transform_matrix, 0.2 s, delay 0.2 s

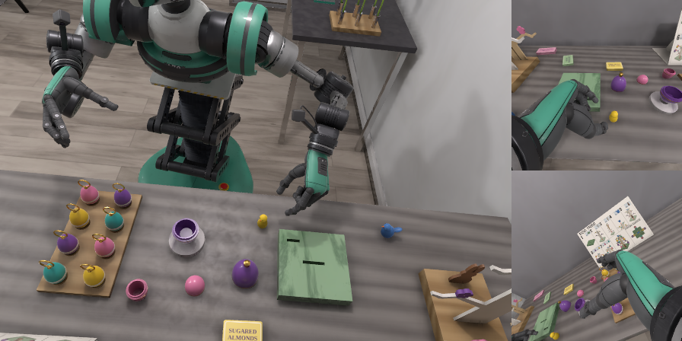R 537 -32 249, 36 87 -33, 93 -37 2, 96, tips 15 -12 123, 21 106 124, 4 106 125, -13 107 122, -28 104 102. L 513 399 93, 27 -51 -82, -88 -47 0, 29, tips 15 -16 124, 15 -77 125, 6 -44 75, -10 -40 66, -21 -39 59. Camera 979 367 750, -63 -7 -77, -21 97 9
right matrix: 0.105 0.927 0.360 0.537 0.311 -0.375 0.874 -0.032 0.945 0.020 -0.328 0.249; gripper: 0.096; thumb: 0.015 -0.012 0.123; index: 0.021 0.106 0.124; middle: 0.004 0.106 0.125; ring: -0.013 0.107 0.122; little: -0.028 0.104 0.102
left matrix: 0.386 -0.882 0.270 0.513 -0.723 -0.471 -0.506 0.399 0.573 0.000 -0.819 0.093; gripper: 0.029; thumb: 0.015 -0.016 0.124; index: 0.015 -0.077 0.125; middle: 0.006 -0.044 0.075; ring: -0.010 -0.040 0.066; little: -0.021 -0.039 0.059

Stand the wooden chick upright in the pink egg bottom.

right matrix: 0.105 0.927 0.359 0.537 0.311 -0.374 0.874 -0.032 0.945 0.020 -0.327 0.249
left matrix: 0.390 -0.883 0.262 0.518 -0.733 -0.470 -0.493 0.393 0.558 0.000 -0.830 0.085; ring: -0.010 -0.041 0.066
